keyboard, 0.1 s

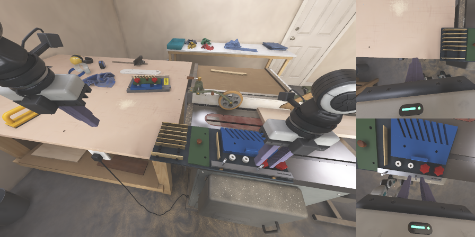R 280 367 179, 0 100 0, 99 0 -16, 30. L -260 261 256, 0 95 31, 100 0 0, 0. Base. Head 0 44. Camera 1374, 0 69 72, 100 0 0

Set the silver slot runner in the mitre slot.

R> f11
